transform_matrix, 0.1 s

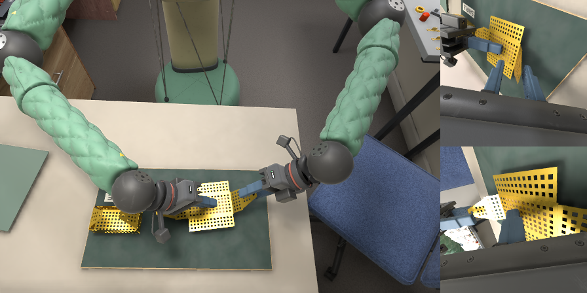R 948 -35 42, 2 77 -64, -1 -64 -77, 0. L 949 58 78, -2 -71 -70, 1 70 -71, 32. Camera 1158 -60 723, -47 9 -88, 14 99 3
right matrix: 1.000 -0.009 0.019 0.948 -0.021 -0.642 0.766 -0.035 0.005 -0.767 -0.642 0.042; gripper: 0.000
left matrix: -1.000 0.012 -0.019 0.949 0.022 0.700 -0.714 0.058 0.005 -0.714 -0.700 0.078; gripper: 0.032

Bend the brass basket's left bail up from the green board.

right matrix: 1.000 -0.011 0.019 0.949 -0.022 -0.646 0.763 -0.034 0.004 -0.763 -0.646 0.039
left matrix: -1.000 0.012 -0.020 0.950 0.023 0.696 -0.717 0.061 0.005 -0.718 -0.696 0.068
